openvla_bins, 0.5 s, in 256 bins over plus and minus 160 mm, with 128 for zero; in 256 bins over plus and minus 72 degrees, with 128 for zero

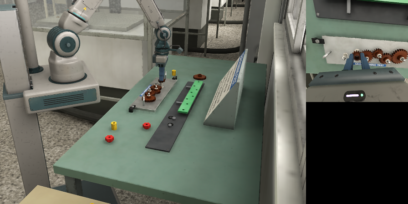R 44 -123 1567, 0 90 43, -17 42 -89, 21. Base. Camera 632, 0 -90 -43

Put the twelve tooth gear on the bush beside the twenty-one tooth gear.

128 136 132 128 128 128 1 128 128 128
